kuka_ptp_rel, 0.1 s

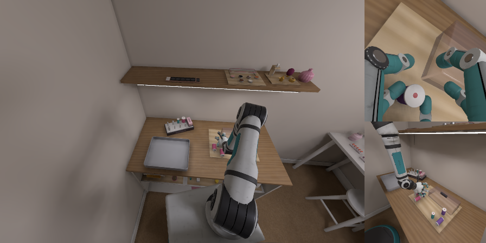R joints 34 67 107 -16 -45 110, 592 -304 886, 73 -26 -63, -51 -83 -24, 57, tips 0 -36 146, 35 -11 146, 21 29 146, -21 30 146, -35 -12 146. Torso joints 876. Base. Camera 21 170 1822, 67 -13 -73, -19 -98 0

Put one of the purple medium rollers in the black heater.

GRIP(51.0)
SET_thumb({thumb_x 0.0, thumb_y 2.7, thumb_z -0.5})
SET_index({index_x -2.6, index_y 1.0, index_z -1.3})
SET_middle({middle_x -1.4, middle_y -2.6, middle_z -1.3})
SET_ring({ring_x 1.4, ring_y -2.3, ring_z -1.2})
SET_little({little_x 2.4, little_y 0.7, little_z -1.0})
